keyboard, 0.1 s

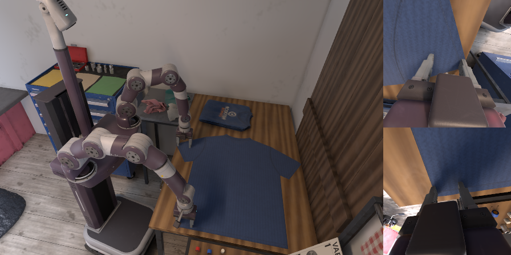R 3 1049 585, 0 100 1, 98 0 -19, 53. L -12 1048 1105, 0 100 0, -98 0 19, 64. Base. Camera 1865, 2 64 77, 100 -3 0

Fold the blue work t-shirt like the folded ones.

R> f1 L> f1
